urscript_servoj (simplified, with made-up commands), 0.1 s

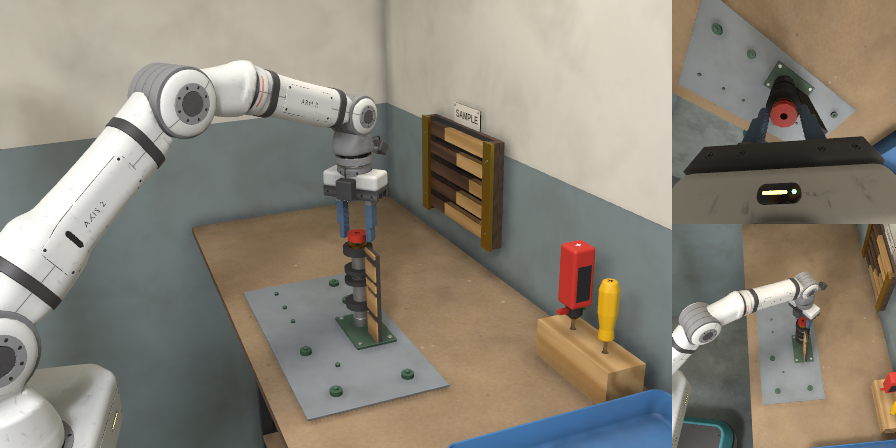R joints -39 47 63 0 71 167, 588 426 1023, 0 0 -100, 79 -61 0, 44. Torso joints 519. Base. Camera 424 -828 1520, 9 93 -35, 99 -12 -5
servoj([-0.6809, 0.8173, 1.0959, -0.0035, 1.2316, 2.9075])
rq_move(152)
set_torso([0.519])
set_base([0.000, 0.000, 0.0000])

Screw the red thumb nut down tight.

servoj([-0.6811, 0.8173, 1.0941, -0.0043, 1.2330, 2.7076])
